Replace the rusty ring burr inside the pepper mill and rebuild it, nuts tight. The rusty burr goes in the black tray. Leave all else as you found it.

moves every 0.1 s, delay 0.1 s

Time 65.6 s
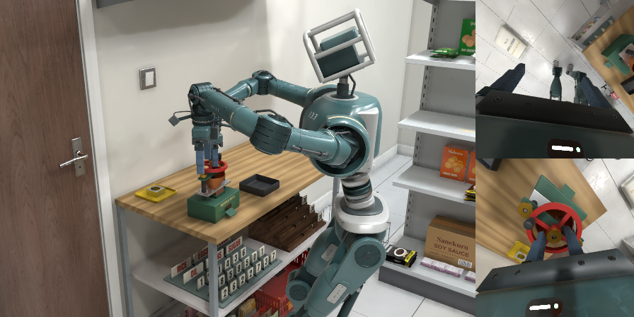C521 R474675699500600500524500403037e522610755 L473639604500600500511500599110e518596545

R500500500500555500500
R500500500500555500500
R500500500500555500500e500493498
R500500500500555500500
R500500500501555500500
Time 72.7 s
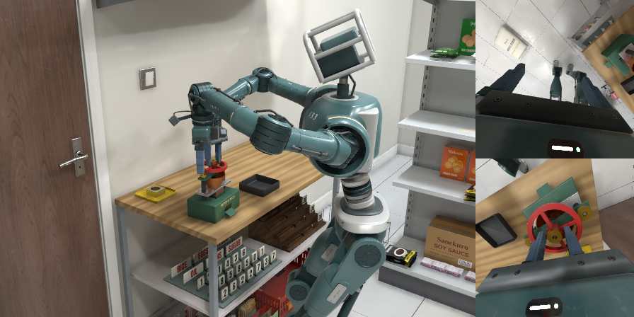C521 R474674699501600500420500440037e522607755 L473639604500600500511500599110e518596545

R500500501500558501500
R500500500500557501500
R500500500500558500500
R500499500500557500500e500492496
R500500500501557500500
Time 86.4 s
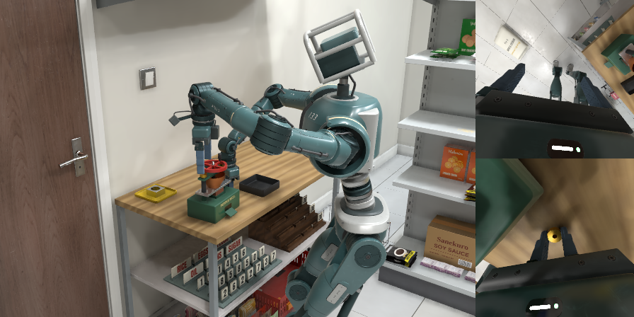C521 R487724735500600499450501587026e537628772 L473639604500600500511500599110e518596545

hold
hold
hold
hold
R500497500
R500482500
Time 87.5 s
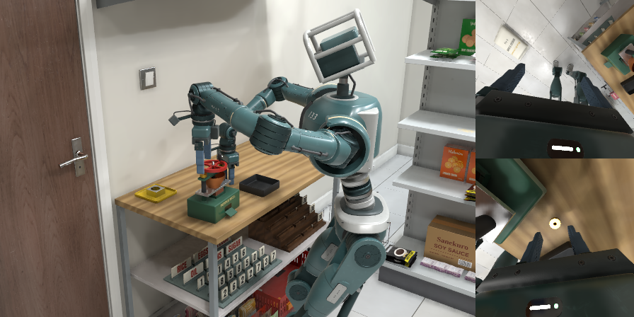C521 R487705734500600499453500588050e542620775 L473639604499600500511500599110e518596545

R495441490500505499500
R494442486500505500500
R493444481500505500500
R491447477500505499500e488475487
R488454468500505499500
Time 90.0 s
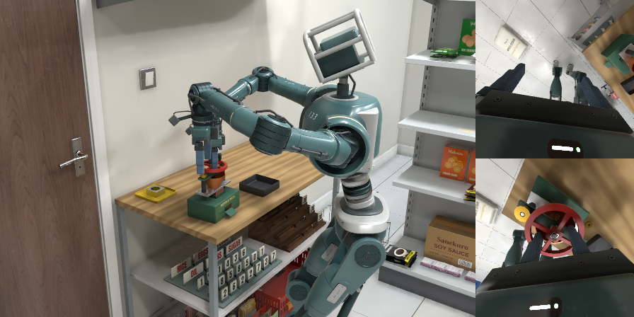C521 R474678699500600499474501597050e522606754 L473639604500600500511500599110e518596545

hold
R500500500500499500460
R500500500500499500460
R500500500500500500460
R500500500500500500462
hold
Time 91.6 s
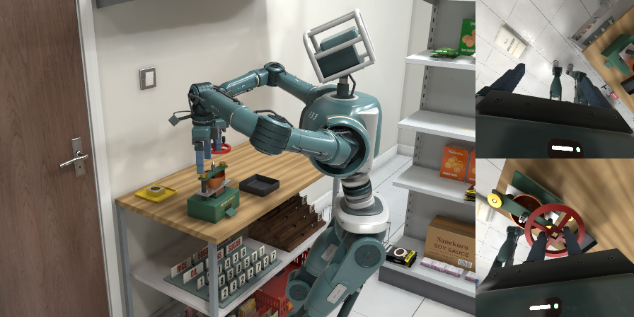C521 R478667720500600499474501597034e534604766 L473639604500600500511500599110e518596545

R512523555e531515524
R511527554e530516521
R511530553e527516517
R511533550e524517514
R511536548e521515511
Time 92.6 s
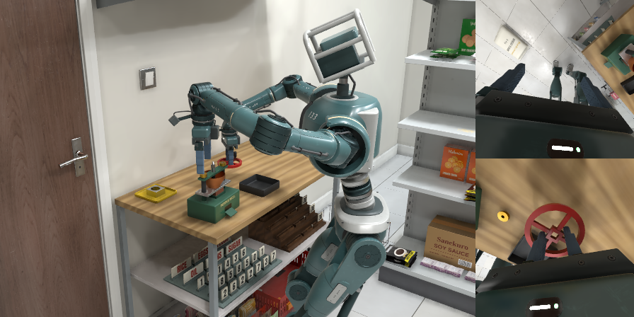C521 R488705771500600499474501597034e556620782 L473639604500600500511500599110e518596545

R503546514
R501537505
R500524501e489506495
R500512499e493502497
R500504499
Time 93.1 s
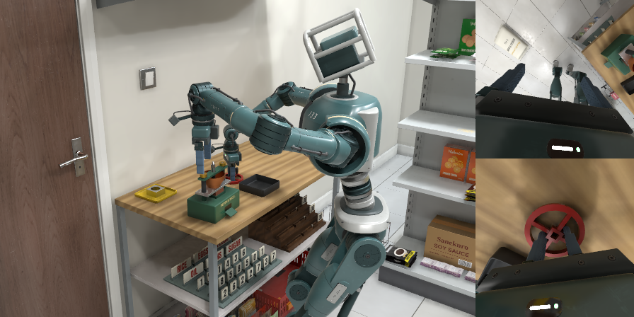C521 R489724777500600499475501597034e552628780 L473639604500600500511500599110e518596545

hold
hold
hold
R501503499500499500513
hold
hold
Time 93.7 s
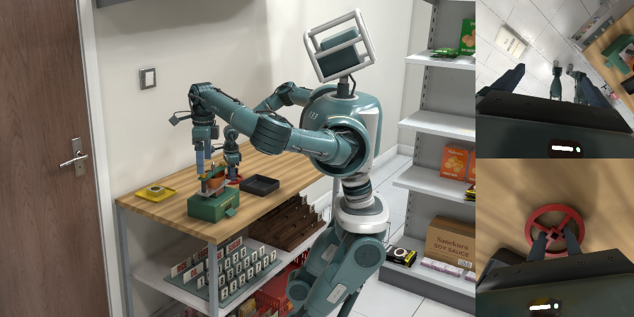C521 R489724777500600499474501597037e551628780 L473639604500600500511500599110e518596545

hold
R501494497500503499500
R500480495500509499500
R498465490501519500500
R497456479501531500500
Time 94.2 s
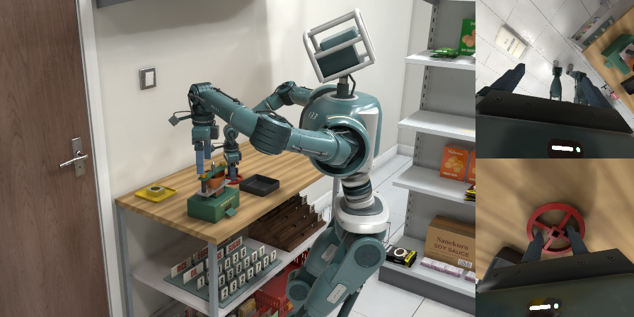C521 R489721776500600499479501598047e552626780 L473639604500600500511500599110e518596545

R496454468500539500500
R495456462500543500500
R495460459500544500500e495483497
R494461456500545500500
R494464456500545500500
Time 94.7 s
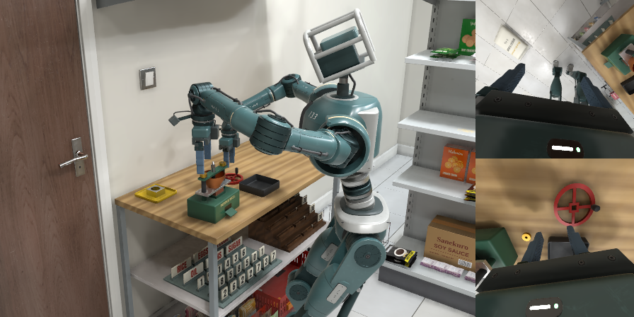C521 R487698759500600500545500589047e554618781 L473639604500600500511500599110e518596545

R494465454500546500500
R494466452500547500500
R494468451500546500500e477481485
R494470451499546500500e476479482
R494472450499547500500
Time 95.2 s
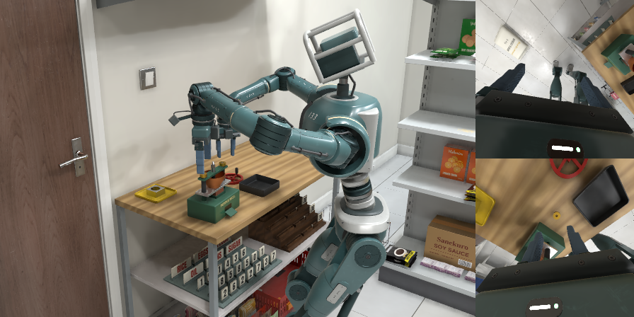C521 R485680735500600500596500528047e545610776 L473639604500600500511500599110e518596545

R495479455500542500500
R495489462500534500500
R497496475499523500500
R498500489499512500500
hold
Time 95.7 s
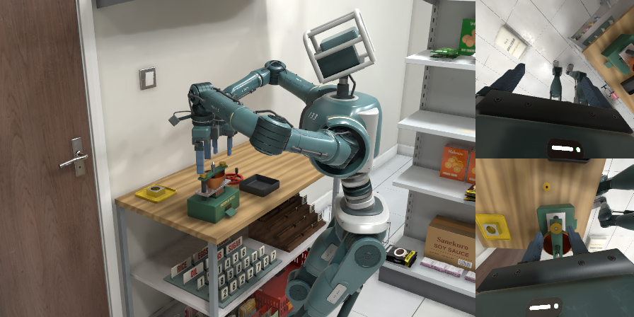C521 R483670714500600500593500462047e534602766 L473639604500600500511500599110e518596545

R500500500
hold
R501505500500499500497
R501515500
R501521500
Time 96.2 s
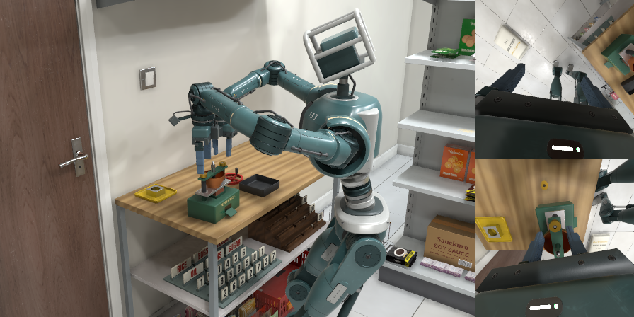C521 R483672713500600500592500460044e534602766 L473639604500600500511500599110e518596545

R500521500
R500517500
R500513500
R500508500
R500504500
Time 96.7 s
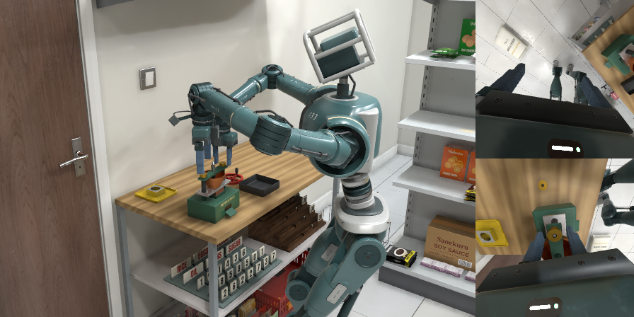C521 R483681713500600499592500460044e532606766 L473639604500600500511500599110e518596545

hold
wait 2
R500500500500500500460
R500500500500500500460
R500500499500500500460
R500500499500500500465
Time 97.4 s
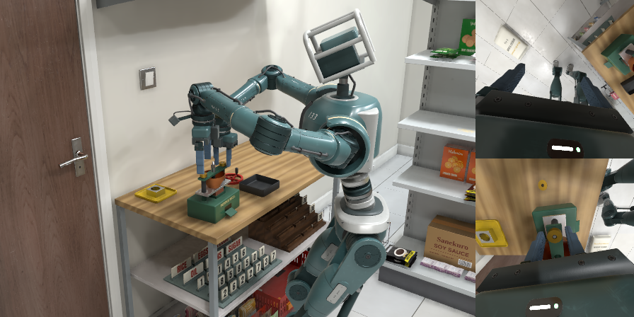C521 R483682713500600500592500460035e532607766 L473639604500600500511500599110e518596545

hold
hold
R500500499500488500500e500496499
R500500499500466500500
R500500499500450500500
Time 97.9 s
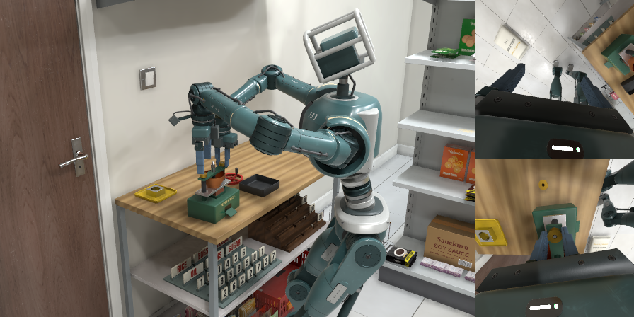C521 R482682713500600500594500465027e532606765 L473639604500600500511500599110e518596545

R500500499499443500500
R500500499499443500500
R500500499500443500500
R501500499500443500500e500500500
R501500499500443500500
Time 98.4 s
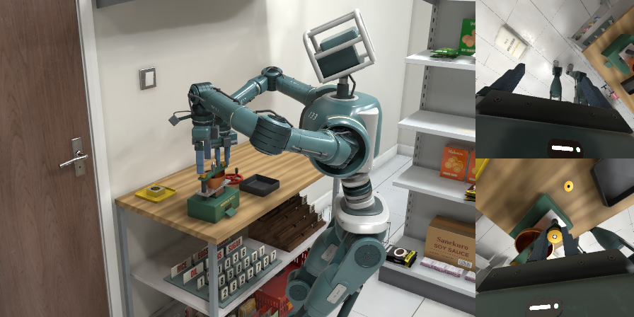C521 R482682713500600500582501558027e532609766 L473639604500600500511500599110e518596545

R501500499500443499500
R501500499500443499500
R501500499500443499500
R501500499500443500500
R501500499500443500500e500500500
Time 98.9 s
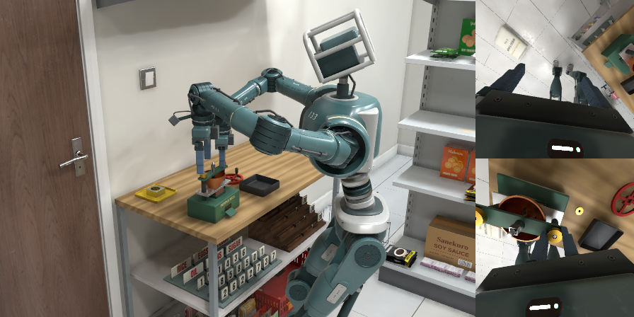C521 R482681713500600500492500600027e532610767 L473639604500600500511500599110e518596545

R501500500500443499500
R501500500500443499500
R501500500500444500500
R501500500499443500500
R501500500500444500500e500501500
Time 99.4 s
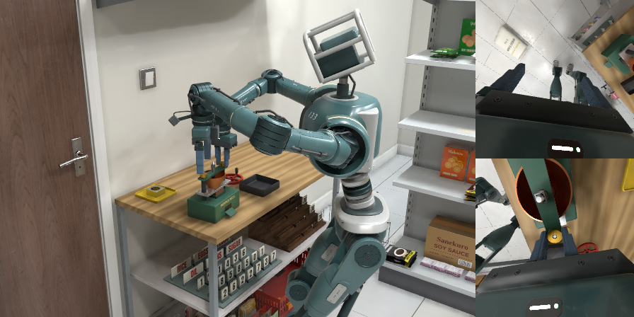C521 R482681713500600500411500545027e532612767 L473639604500600500511500599110e518596545

R501500500500444499500
R500500500500443499500
R500500500500443500500
R500500500500443499500e500500500
R500500500500444499500
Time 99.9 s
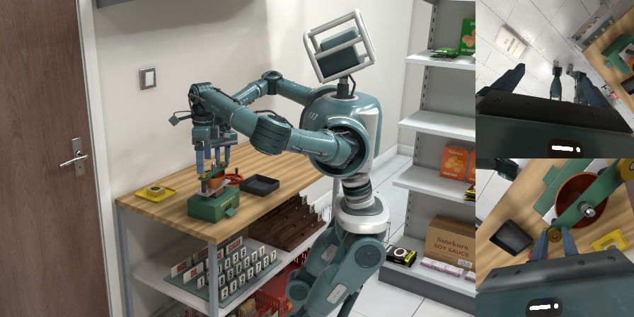C521 R482681713499600500416499446027e532613767 L473639604500600500511500599110e518596545

R500500500500443500500
R500500500500443500500
R500500499500443500500e499500499
R500500499500443500500
R500500499500443500500
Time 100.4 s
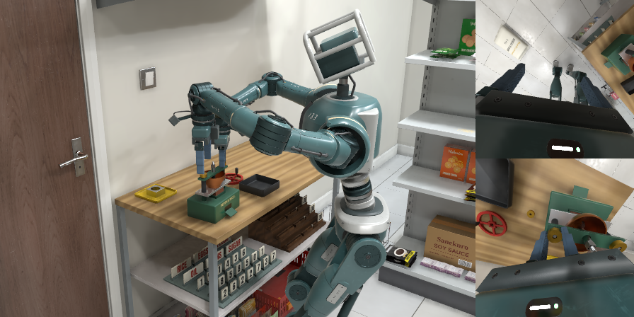C521 R483681713500600500502500400027e533614767 L473639604500600500511500599110e518596545

R500500499500456500500
R500500499500477500500
hold
hold
hold
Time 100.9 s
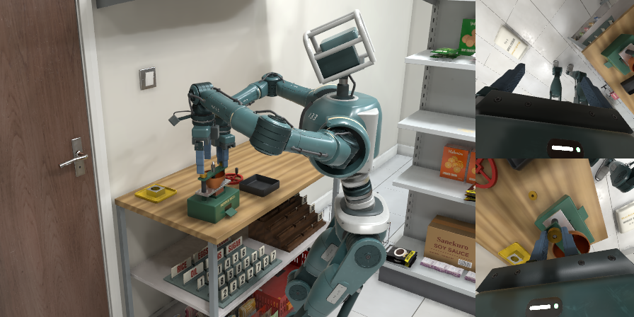C521 R482681713500600500559500419027e533615768 L473639604500600500511500599110e518596545

R500500499500502500510
R500500499500507500500
R500500499500525500500
R500500500500544500500e499497499
R500500500500554500500
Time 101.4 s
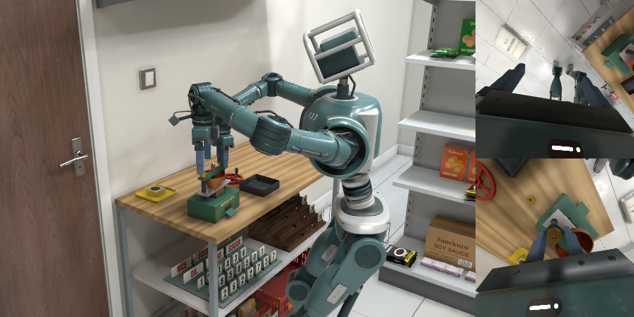C521 R483681713500600500538500408037e532615768 L473639604500600500511500599110e518596545

R500499500500556500500
R500500500500556500500e500496499
R500500501500556500500
R500500500500555500500
R500500500500556500500
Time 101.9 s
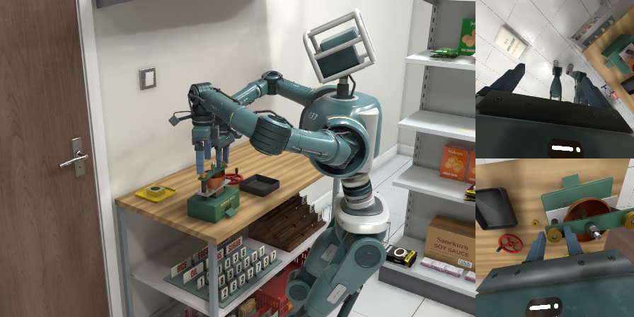C521 R483681713500600500442499419037e532613767 L473639604500600500511500599110e518596545

R500500500500556500500e499495498
R500500500500556500500
R500499500500556500500
R500500500500556500500
R500500500500555500500
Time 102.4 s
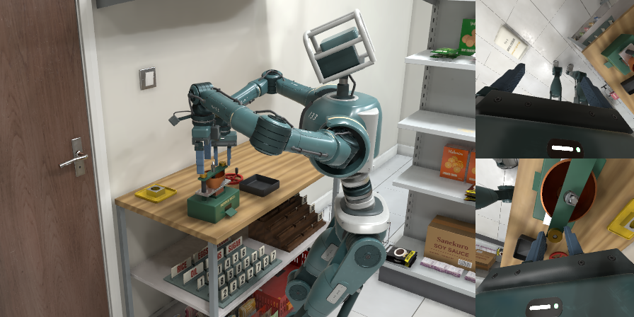C521 R483681713500600499400500506037e532612767 L473639604500600500511500599110e518596545

R500500500500555500500e500495499
R500500500500555500500
R500500500500556500500
R500501500500556500500
R500500500500556500500
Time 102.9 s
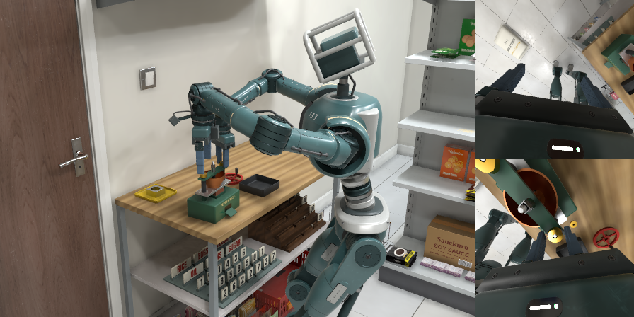C521 R482681713500600499452501588037e532611767 L473639604500600500511500599110e518596545

R500500500500556500500e499495498
R500500500500556500500
R500500500501555500500
R500500500501556500500
R500500500500555500500e500496499
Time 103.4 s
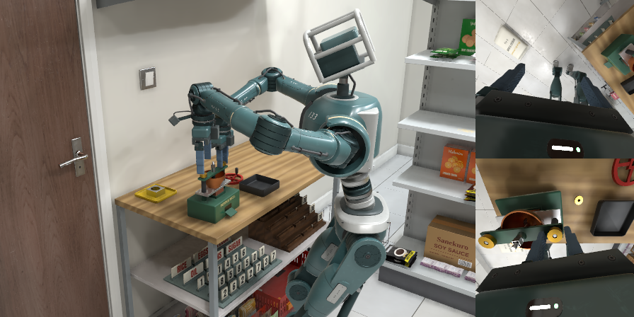C521 R483681713500600500550500587037e532609766 L473639604500600500511500599110e518596545

R500500500500555500500
R500500500500556500500
R500500500500553500500e500496499
R500500501500534500500
hold
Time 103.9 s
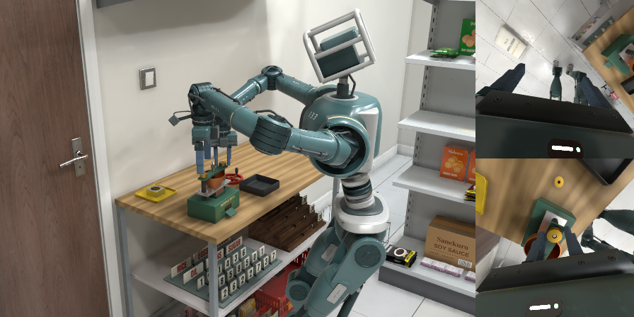C521 R483681713500600500600500509037e532607766 L473639604500600500511500599110e518596545

R500500500
hold
R500500500500500500463
R500500500500499500500
R500500500500493500500
R500500500500475500500
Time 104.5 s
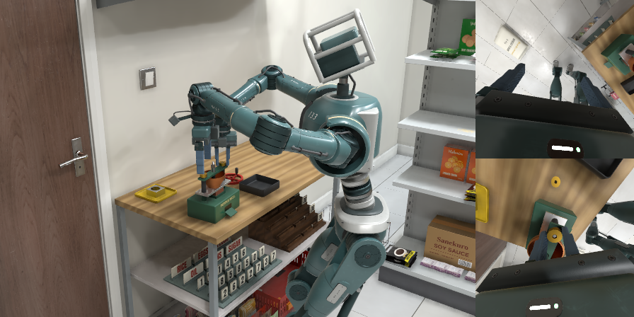C521 R482681713500600500600500505026e532607766 L473639604500600500511500599110e518596545

R500500500500456500500
R500500500500447500500e500501500
R500500500500444500500
R500500500500444500500
R500500500500444499500
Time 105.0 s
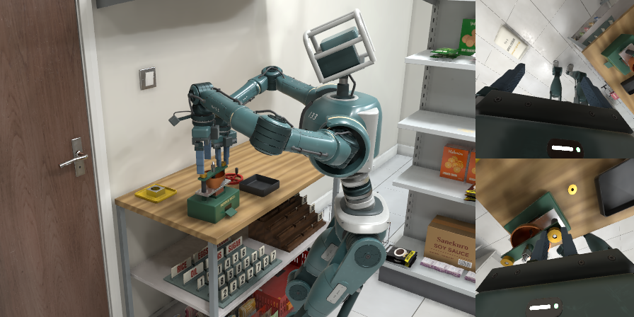C521 R482681713500600500570501571025e532608766 L473639604500600500511500599110e518596545

R500500500500444499500
R500500500500444500500e500500500
R500500500500444500500
R500500499500444500500
R500500499500444500500
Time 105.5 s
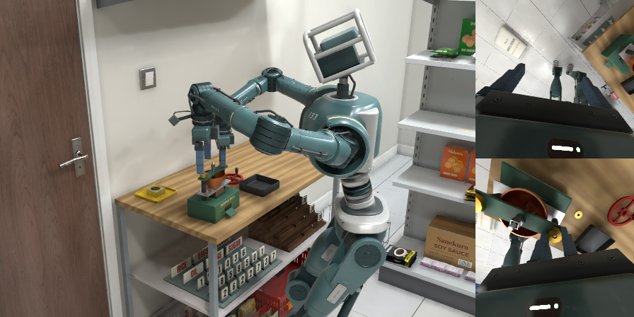C521 R482681713500600500477500597025e532610766 L473639604500600500511500599110e518596545

R500500499500445500500
R500500499500445499500
R500500499500444499500e500502501
R500500499499444500500
R500500499499443500500
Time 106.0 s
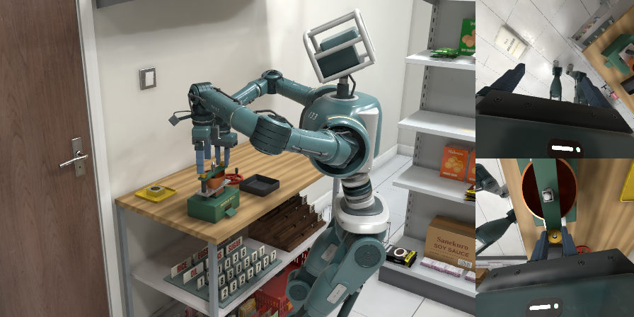C521 R482681713500600500405500532025e532612767 L473639604500600500511500599110e518596545

R500500499500444499500e500500500
R500500499500444499500
R501500499499444499500
R501500499500444499500
R501500499500445499500e500500500
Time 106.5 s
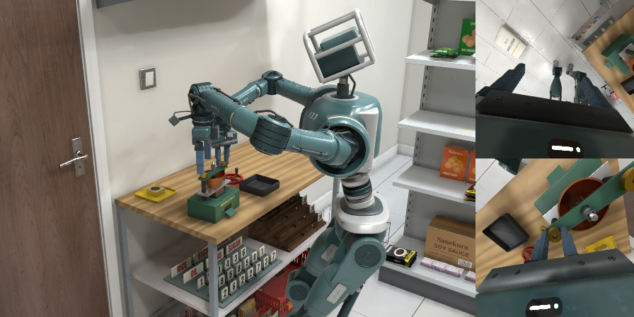C521 R482681713499600500423499436025e532613767 L473639604500600500511500599110e518596545

R500500499500445499500
R500500499500444499500
R501500499500444500500
R501500499500444500500e500500500
R501500499500448500500
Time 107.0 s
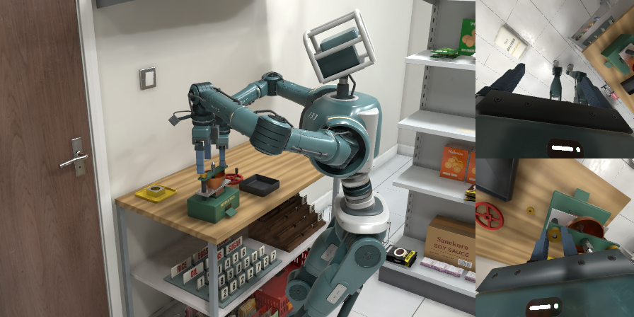C521 R482681713500600500513500401025e533614768 L473639604500600500511500599110e518596545

R500500499500466500500
hold
hold
R501500499500500500500
R501500499500500500512
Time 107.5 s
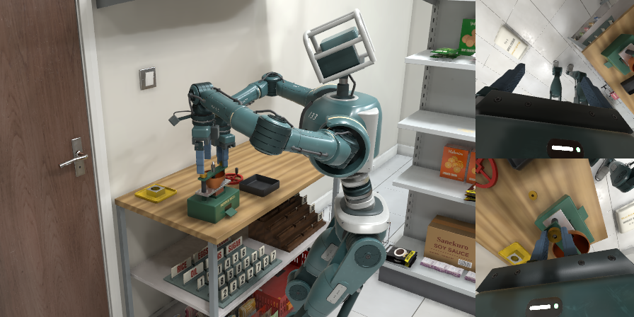C521 R482681713500600500559500419025e532614768 L473639604500600500511500599110e518596545

R501500499500504500500
R500500500500511500500
R499500501500529500500
R499500501500546500500
R500500500500556500500e500495499
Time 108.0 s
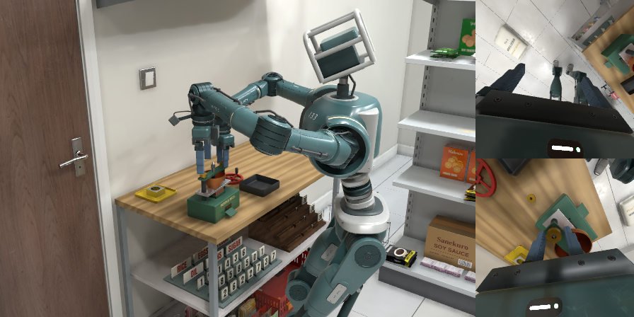C521 R483681713500600500543500410037e532615768 L473639604500600500511500599110e518596545

R500499500500557500500
R500499500500558500500
R500500500500558500500
R500500500500558500500
R500500500500557500500e500497500
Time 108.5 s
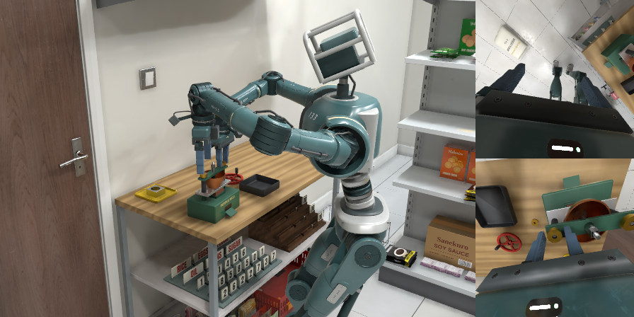C521 R482681713500600500445499417037e532613767 L473639604500600500511500599110e518596545

R500500500500557500500
R500500500500558500500e500495499
R500501500500558500500
R500500500500557500500
R500500500500557500500e500495499
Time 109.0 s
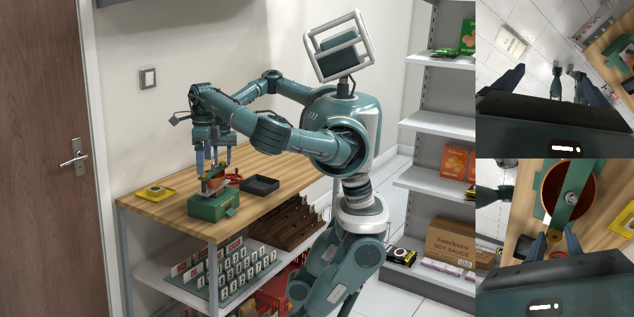C521 R482681713500600500400500506037e532612767 L473639604500600500511500599110e518596545

R500500500500557500500
R500500500500557500500
R500500500500557500500
R500500500500558500500
R500500500500558500500e499495498
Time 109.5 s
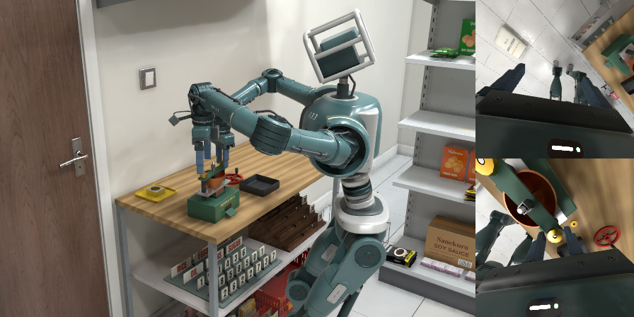C521 R482681713500600499455501589037e532611767 L473639604500600500511500599110e518596545

R500500500500557500500
R500500500501558500500
R500500500501558500500
R500500500500558500500e500496499
R500500500500557500500
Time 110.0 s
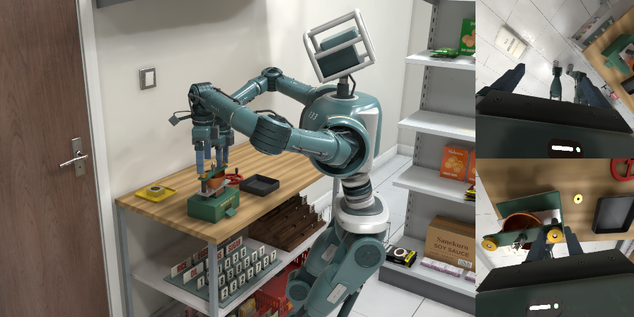C521 R482681713500600500555500584037e532609766 L473639604500600500511500599110e518596545

R500500500500553500500
R500500500500534500500
R500500500500514500500
hold
hold
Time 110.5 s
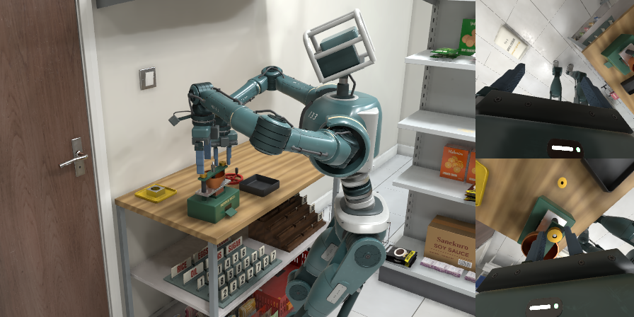C521 R482681713500600500597500526037e532608766 L473639604500600500511500599110e518596545

R500500500500495500463
R500500500500488500500e501496500
R500500500500470500500
R500499500500453500500
R500499500500445500500
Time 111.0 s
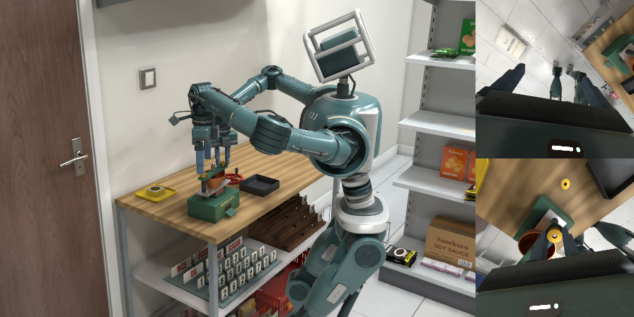C521 R482681713500600500589500546027e532607766 L473639604500600500511500599110e518596545

R500499500500443500500
R500499500500442500500
R500499500500442500500e500501500
R500499500500443500500
R500499500500442499500
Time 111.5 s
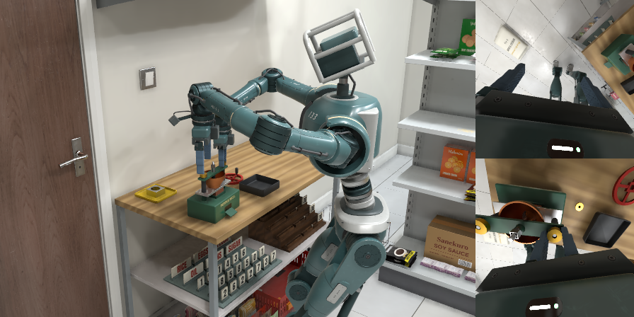C521 R483681713500600500507500600027e532610767 L473639604500600500511500599110e518596545

R500499499500442499500
R500499499500442500500e500500500
R500499499499442500500
R500499499499442500500
R500499499499442500500
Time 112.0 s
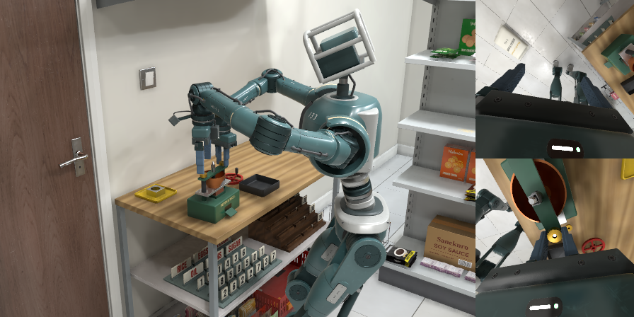C521 R483681713500600500418500557027e532611767 L473639604500600500511500599110e518596545

R500499499499442500500
R500499499499443500500e500500500
R500499499499442500500
R501499499500443500500
R501499499500442500500
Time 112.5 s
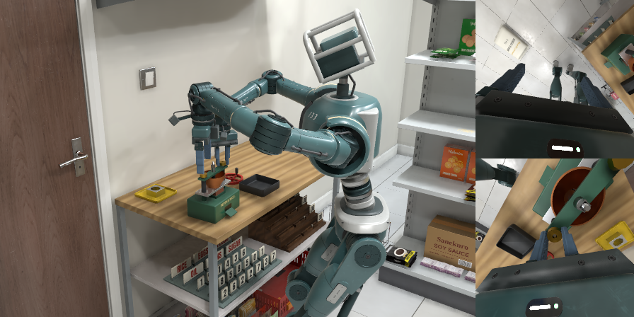C521 R482681713500600500410499457027e532612767 L473639604500600500511500599110e518596545

R501499499500442499500
R501499499500442499500e499500499
R501499499500443499500
R501499499500443500500
R501499499500442500500
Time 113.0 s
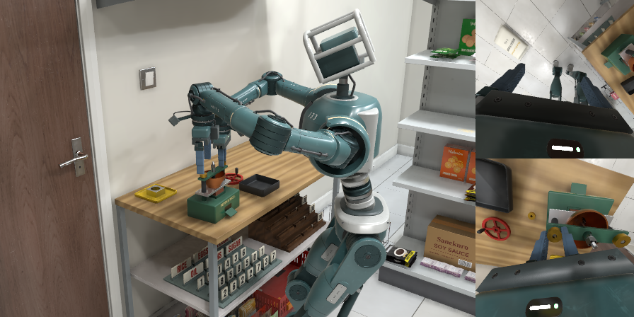C521 R482681713500600500492500400027e532614767 L473639604500600500511500599110e518596545

R501499499500446499500
R501499499500466499500e500498500
R501499499500486500500
hold
hold
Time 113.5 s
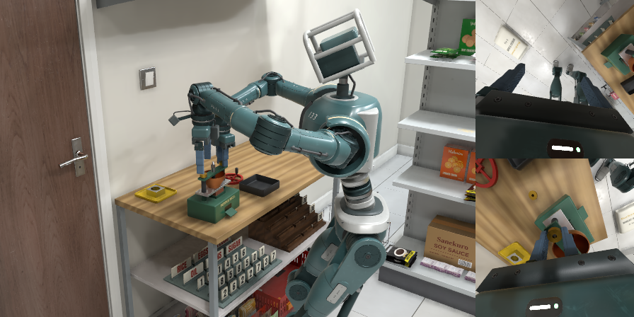C521 R482681713500600500560500420027e532614768 L473639604500600500511500599110e518596545

R501499500500505500510
R501499500500512500500
R501499500500530500500
R500500500500547500500
R500501500500556500500
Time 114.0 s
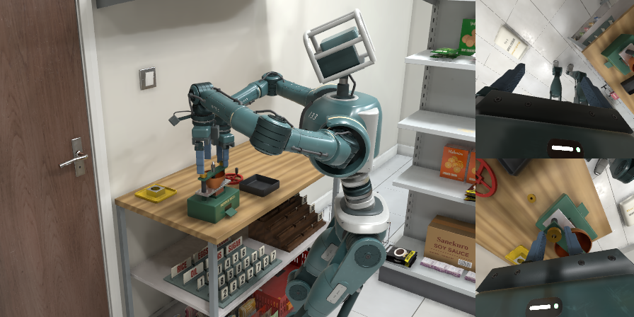C521 R483680713500600500543500410037e533614768 L473639604500600500511500599110e518596545

R500501500500558500500e500495499
R500500500500558500500
R500500500500557500500
R500500500500558500500
R500500501500558500500
